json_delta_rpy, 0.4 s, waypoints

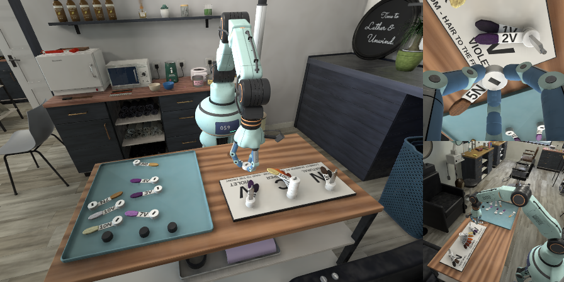R 599 -79 134, -1 -1 -100, 58 -81 0, 24, tips 0 -19 145, 17 11 145, -18 11 146. Base. Camera 1099 -297 567, -83 16 -53, 21 98 -3

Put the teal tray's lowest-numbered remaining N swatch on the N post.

{"arm": {"position": {"x": 44.5, "y": 140.5, "z": 19.7}, "rotation": {"roll": 0.3, "pitch": -0.3, "yaw": -23.9}, "grip": 0.07, "thumb": {"thumb_x": 0.0, "thumb_y": 20.9, "thumb_z": -11.4}, "index": {"index_x": -25.0, "index_y": -16.8, "index_z": -17.0}, "middle": {"middle_x": 28.5, "middle_y": -17.0, "middle_z": -19.6}}, "base": {"forward": 0.0, "left": 0.1, "turn_left": 0.0}}
